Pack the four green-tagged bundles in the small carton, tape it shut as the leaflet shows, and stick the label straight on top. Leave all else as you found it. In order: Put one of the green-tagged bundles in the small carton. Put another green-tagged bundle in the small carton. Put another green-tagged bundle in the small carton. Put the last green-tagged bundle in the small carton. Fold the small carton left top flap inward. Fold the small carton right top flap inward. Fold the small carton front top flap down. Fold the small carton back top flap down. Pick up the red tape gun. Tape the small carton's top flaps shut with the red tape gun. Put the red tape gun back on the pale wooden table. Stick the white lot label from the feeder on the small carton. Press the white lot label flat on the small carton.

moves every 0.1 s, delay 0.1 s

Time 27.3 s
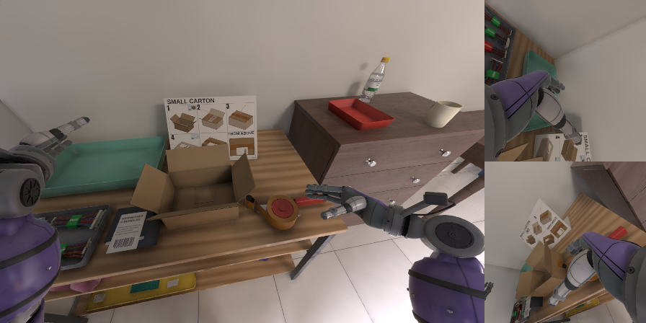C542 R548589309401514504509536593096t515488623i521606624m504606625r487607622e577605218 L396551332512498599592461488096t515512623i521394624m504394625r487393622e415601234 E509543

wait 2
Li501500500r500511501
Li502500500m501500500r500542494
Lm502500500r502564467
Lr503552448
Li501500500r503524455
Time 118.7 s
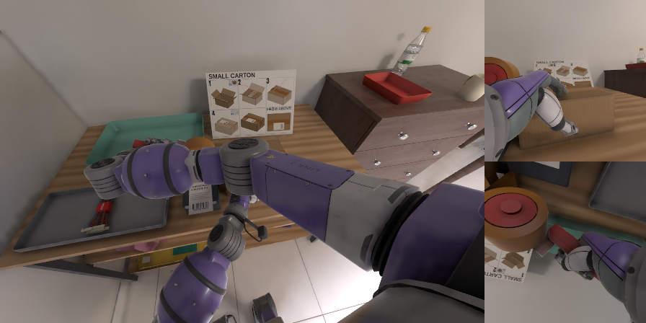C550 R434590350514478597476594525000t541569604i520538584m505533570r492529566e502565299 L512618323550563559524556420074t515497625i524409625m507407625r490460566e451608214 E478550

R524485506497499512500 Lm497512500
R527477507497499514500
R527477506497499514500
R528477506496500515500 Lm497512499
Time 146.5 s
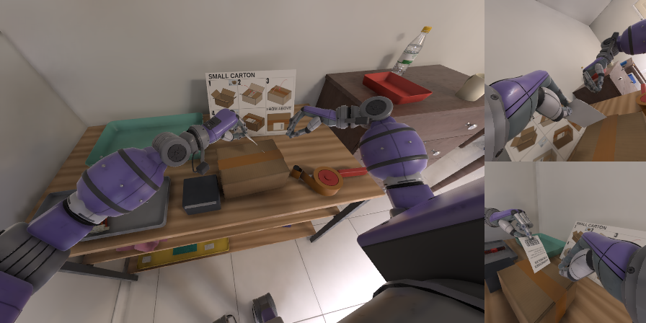C550 R540590355437577487442465574000t515541624i521551626m504549625r487551621e592585276 L500583349555569548450573452000t515461623i517450625m506456563r490458556e414569258 E478550

L502503513503506498500e515508506
L505501511503507498500e524520502
L505503512504508497500t501494498i501505498m500499499r500499499e531523503
L506505514504510497500e536518507
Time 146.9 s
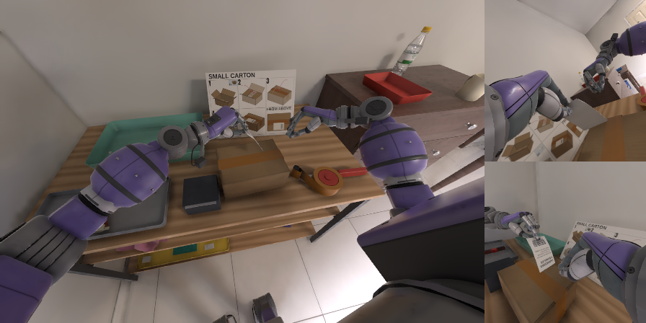C550 R540590355437577487442465574000t515541624i521551626m504549625r487551621e592585276 L501584354561565545448576460000t515461623i517450625m506455563r490458556e423575260 E478550

L505504512504508497500
L504502507502504498500
hold
hold
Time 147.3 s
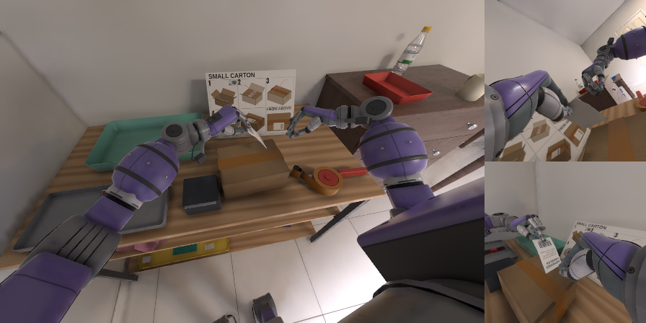C550 R540590355437577487442465574000t515541624i521551626m504549625r487551621e592585276 L503585357567561542448579467000t516461623i517449625m506455562r490457555e431578263 E478550

hold
L499506500502501502500
L498512501504502504500
L497517501504502503500
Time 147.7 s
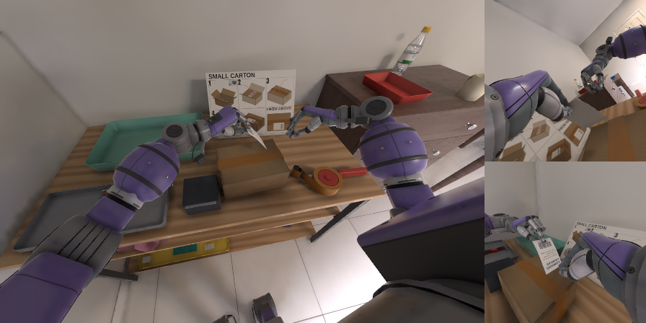C550 R540590355437577487442465574000t515541624i521551626m504549625r487551621e592585276 L503587357565562543446578470000t516461623i517449625m506455562r490457555e432578263 E478550

R499501500 L497518500503502502500
R495502500 L496519499
R489503501 L494516499
R479506502500499500500 L492516498
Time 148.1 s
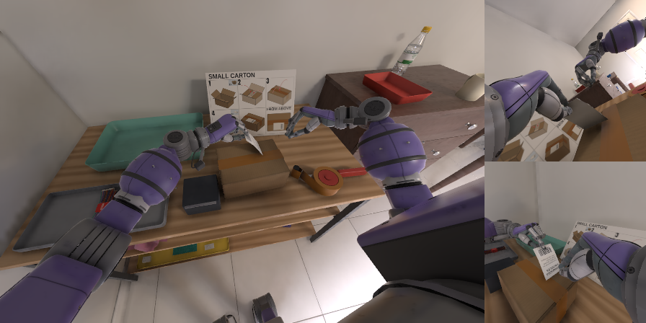C550 R538590355437577487442466574000t515541624i521551626m504549625r487551621e591586276 L501595357565562544444578473000t516461623i517449625m506455562r490457555e435581262 E478550

R471509502 L491516498
R467512502500499500500 L491517498
R465513502500499500500 L493518498
R467514502 L495516499
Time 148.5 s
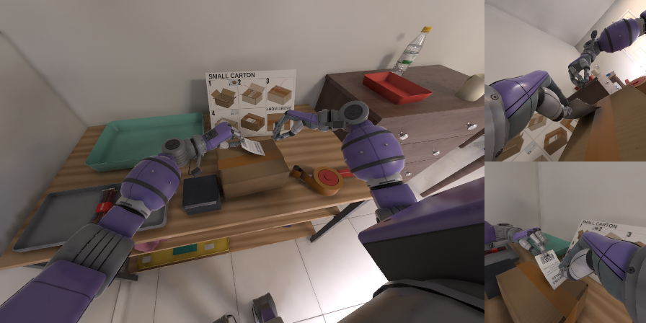C550 R525595356438577486441466573000t515541624i521551626m504549625r487551621e586589278 L497602356565562544444578473000t516461623i517449625m506455562r490457555e436583260 E478550

R470515501500499500500 L497513499
R477516500 L498510499
R485516499 L498507500
R489518499
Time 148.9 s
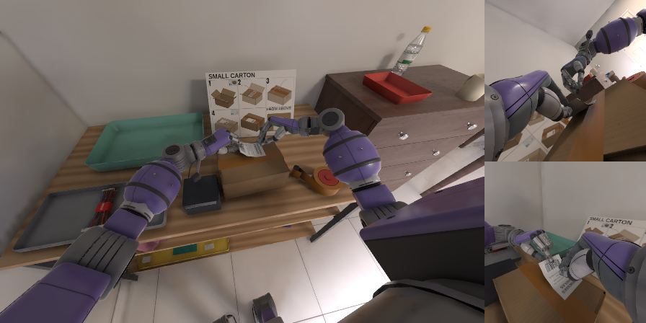C550 R515601356438577485440466572000t515541624i521551626m504549625r487551621e580592279 L496606356565562544444578473000t516461623i517449625m506455562r490457555e438584260 E478550

R492519498t500502499
R495517498 L500500500
R498515499
R499512500
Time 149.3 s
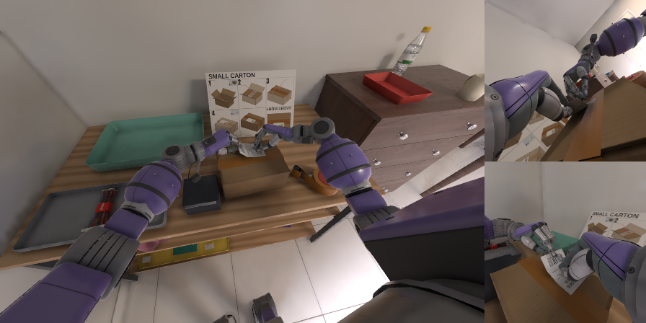C550 R512609355438577485440466572000t514541624i521551626m504549625r487551621e578594277 L496607356565562544444578473000t516461623i517449625m506455562r490457555e438584260 E478550

R500509500
hold
hold
Rt501503499
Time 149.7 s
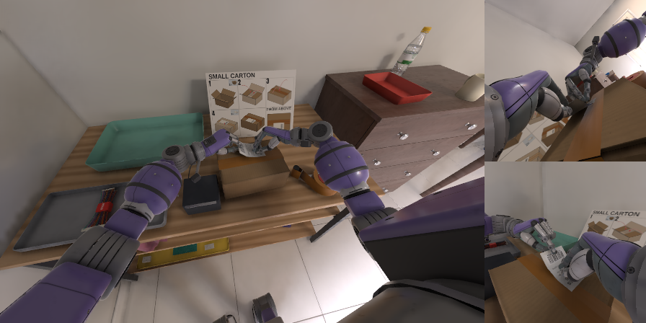C550 R512610355438577486440465572000t514541623i521551626m504549625r488551621e577594277 L496607356565562544444578473000t516461623i517449625m506455562r490457555e438584261 E478550

hold
Lt501496499i500504499
Lt500499500i500501500
Lt500501500i500499500
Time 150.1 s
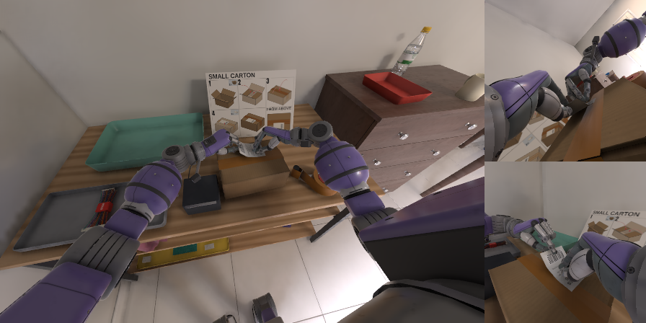C550 R512610355438577486440465572000t514541623i521551626m504549625r488551621e577594277 L496607356565562544444578473000t516461623i517449625m506455562r490457555e438584261 E478550

Lt500501500
Lt500502500i500498500
Lt500503500i500497500
Lt500507500i499492500m500500502r500501502
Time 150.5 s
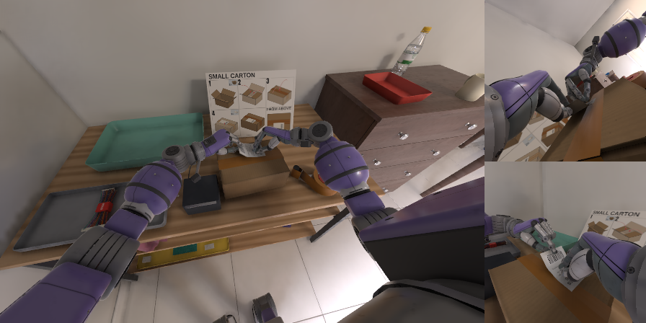C550 R512610355438577486440465572000t514541623i521551626m504549625r488551621e577594277 L496607356565562544444578473000t515463624i517447625m506455562r490457555e438584261 E478550

Lt500514500i498486500m500503504r500501505
Lt500515500m500502507r500503506
Lt500514500i499492500m500501504r500502507
Lt500509500i499496500m500500503r500501505
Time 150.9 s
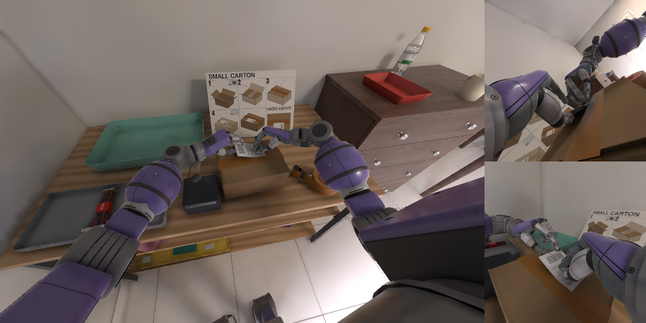C550 R512610355438577486440465572000t514541623i521551626m504549625r488551621e577594277 L496607356565562544444578473017t515478624i515434625m506457568r490460562e438584261 E478550

Lt501506500m500500502r500500504
L498500500t501503500m500500502
L494500499t501501500m500500502
L489500498t500496501m500500502e490498497
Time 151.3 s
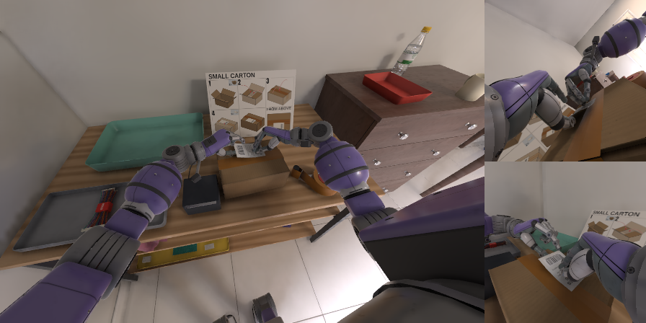C550 R512610355438577486440465572000t514541623i521551626m504549625r488551621e577594277 L495607356565562544444578473024t515483624i515432625m506457570r490460566e437584260 E478550

L486500497t500492501m500500502
L485499497m500500502
L487500497m500500502
L489500498
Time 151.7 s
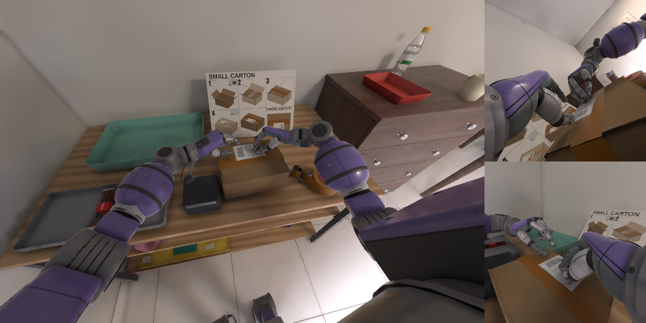C550 R512610355438577486440465572000t514541623i521551626m504549625r488551621e577594277 L490606354565562544444578473016t515475625i515431625m506457573r490460566e433584259 E478550

L493500499m500499502
hold
hold
hold
hold
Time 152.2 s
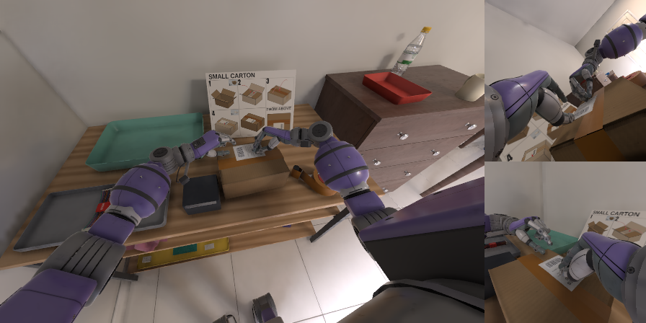C550 R512610355438577486440465572000t514541623i521551626m504549625r488551621e577594277 L488606354565562544444578473016t515475625i515431625m506456574r490460566e432584258 E478550

hold
L501501501
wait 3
L494496500499499500500t499506500i500494501
R499505500 L488490498498499500500t499511500i500489501
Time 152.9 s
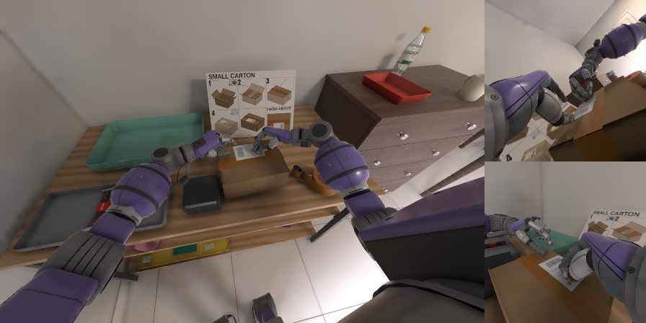C550 R512610355438577486440465572000t514541623i521551626m504549625r488551621e577594277 L488606354565562544444578473016t515475625i515431625m506456574r490460566e431584258 E478550

R493505499 L479483495495498501500t500514500i500487500
R486505497 L472479493493497501500
R478505494 L468478490490495500500e462488485
R474505493 L467481485487494500500e459485481
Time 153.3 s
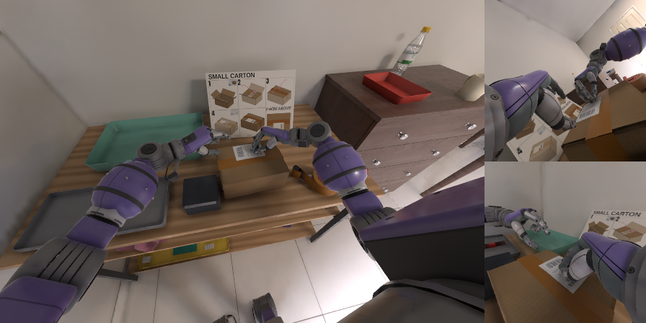C550 R509610355438577486440465572000t514541623i521551626m504549625r488548619e575595277 L478599351563566541444575464037t515489625i515418625m506456574r490460566e419580253 E478550

R472506493 L467486479484493500500e457482477
R471506494 L466489474481491500500e455477474
R472507495 L466492472480490500500e457472473
R475505498 L469493474481491500500
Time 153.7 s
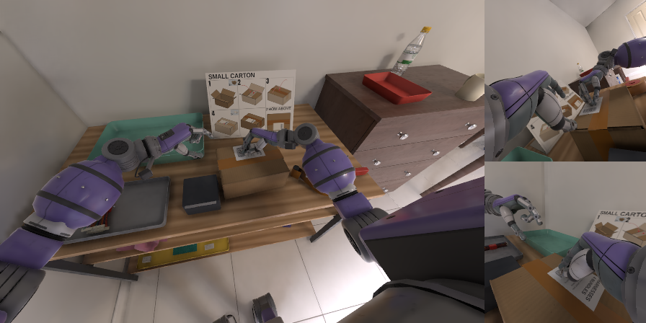C550 R499610353438577486440465572000t514541623i521551626m504549625r488546618e571597277 L464594342558575531450563441038t515490625i515417625m506456574r490460566e401571242 E478550

R482505507 L476495480484493500500
R491505515 L484497487489496500500
R504505516 L492499494494498500500
R515505513
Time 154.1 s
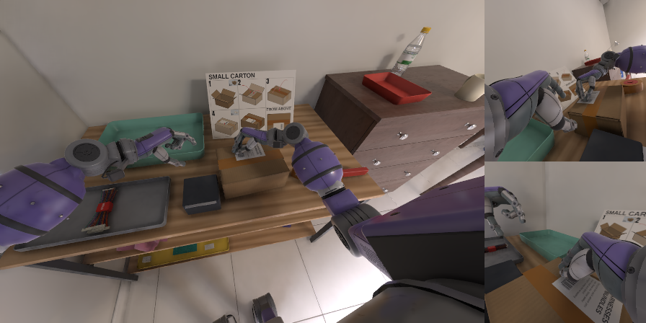C550 R493610357438577485440465572000t514541623i521551626m504549625r489545618e567596282 L455592333556580521456550426038t515490625i515417625m506456574r490460566e394564237 E478550

R524506510
R527506508
R528506507
R527506506
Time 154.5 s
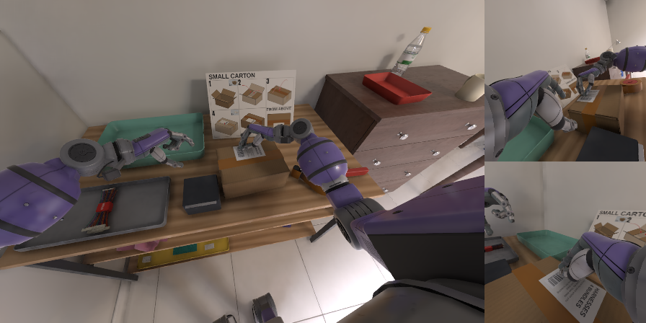C550 R502610360437577486440465572000t514541623i521551626m504549625r487552622e571594283 L455592333556580521456550425038t515490625i515417625m506456574r490460566e394564237 E478550

R526506503
R523506497
R517506487
R512506479
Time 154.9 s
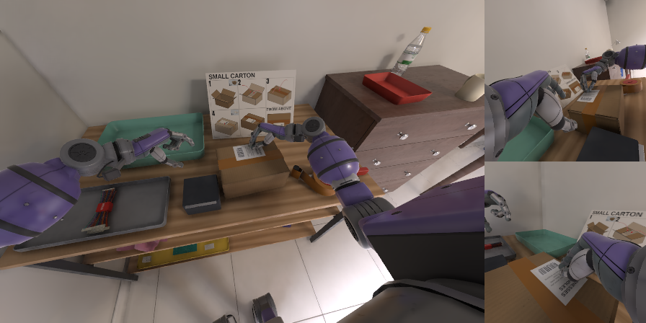C550 R511610361437577486440464572000t514541623i521551626m504549625r487556623e575593280 L455592333556580521456550425038t515490625i515417625m506456574r490460566e394564237 E478550

R506506475
R502506475
R493506480
R483506485
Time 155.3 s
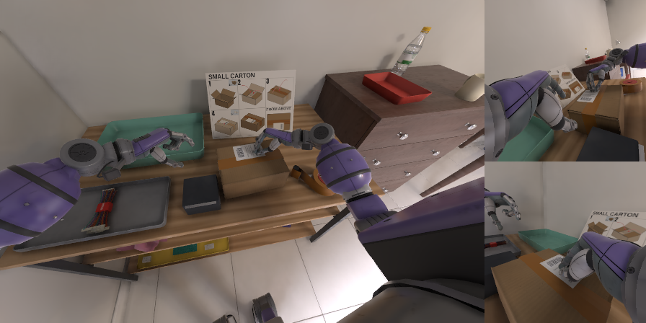C550 R513610352438577487441464572000t514541623i521551626m504549625r487557623e579595273 L455592333556580521456550425038t515490625i515417625m506456574r490460566e394564237 E478550

R476506489
R473506491
R472506491
R473506492
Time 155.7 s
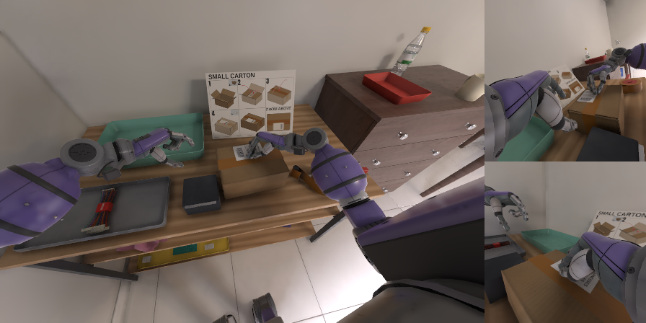C550 R504610348438577487440465572000t514541623i521551626m504549625r488548619e576597272 L455592333556581521456550425038t515490625i515417625m506456574r490460566e393564237 E478550

R476505493
R480505494
R487505496e490505498
hold
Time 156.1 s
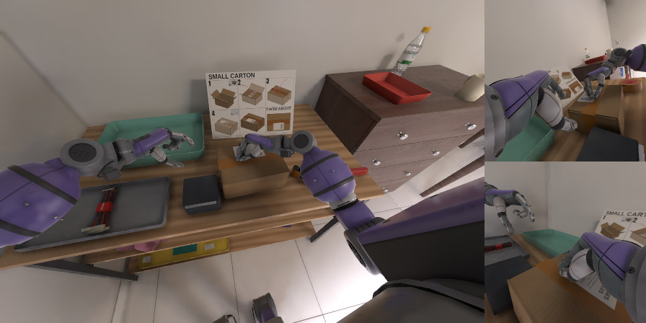C550 R496610346438577486440465572000t514541623i521551626m504549625r488547618e572599272 L455592333556581521456550425038t515490625i515417625m506456574r490460566e393564237 E478550

hold
R498505498
R498504498
R500498499t500496500i500504500m500506501r499508503
R503489500t500485501i501515502m500513501r499518504
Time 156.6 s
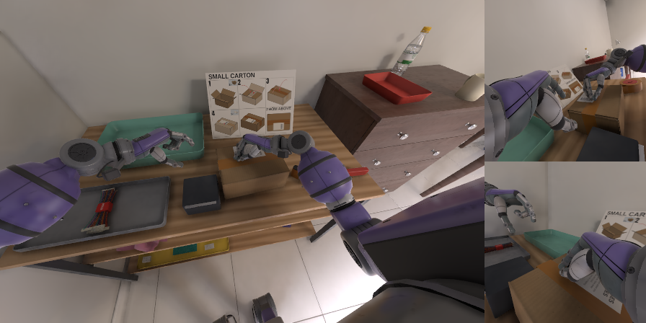C550 R495610346438577486440465572000t514541623i521551626m504549625r488547619e572599272 L455592333556581521456550425038t515490625i515417625m506456574r490460566e393564237 E478550

R509477502t500478501i501522500m500523501r499526502
R518471504501499500500i500519500m500518500r500520500
R533477507504497499500i499512498m500513499r501512499
R547485510507495498500
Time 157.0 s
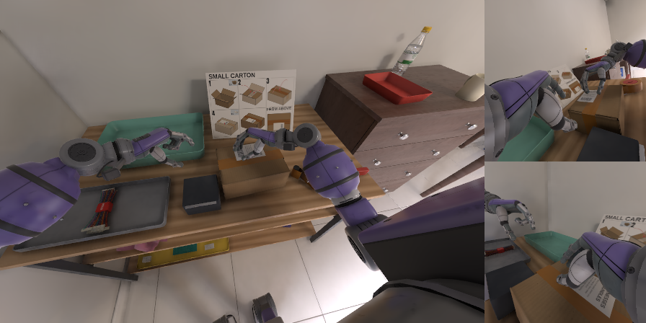C550 R501601347438577486439465571036t514521624i522572626m504571626r487573622e577595274 L455592333556580521456550425038t515490625i515417625m506456574r490460566e394564236 E478550

R554491511508493498500t501499500m500503500
R556492511508493498500
R556493511508493498500
R557493512508493497500
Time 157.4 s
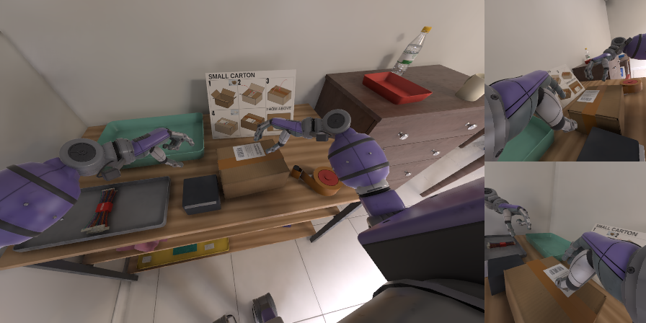C550 R523597351442581490432459561041t515519624i521575625m504575625r488575621e587589276 L455592333556580521456550425038t515490625i515417625m506456574r490460566e393564236 E478550

R557493512508493497500
R556493512508494497500
R554494511508494497500
R550494510508494497500 L500500500
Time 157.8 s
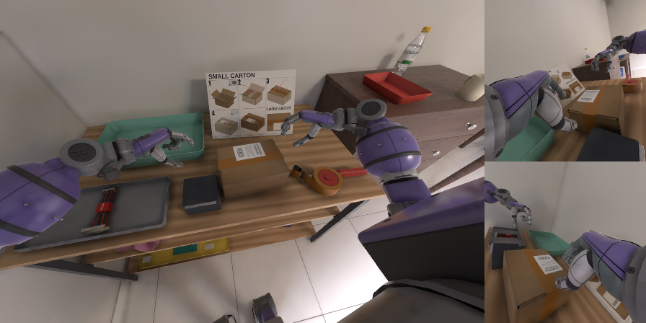C550 R547594357445584495426455549041t515519624i521575625m504575625r488575621e594581280 L455592333556580521456550425038t515490625i515417625m506456574r490460566e393564236 E478550

R538495508506495498500
R524497505503497499500
R512499503501499499500
hold
